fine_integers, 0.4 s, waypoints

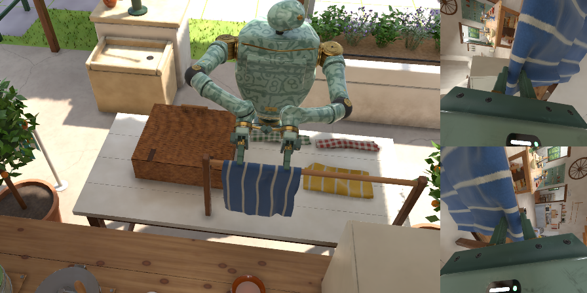R 725 -104 343, 92 2 -39, 39 -2 92, 29. L 726 65 343, 92 -1 -39, -39 -1 -92, 24. Base. Camera 1697 -39 1474, -68 -10 -73, -14 99 0
72497,-10372,34275,15136,14992,10157,2873,72589,6520,34338,-15034,15007,-10092,2396,0,0,0

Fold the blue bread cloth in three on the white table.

72568,-10379,34208,15151,14996,10139,2473,72665,6519,34267,-15061,15018,-10078,2006,-3,-14,0
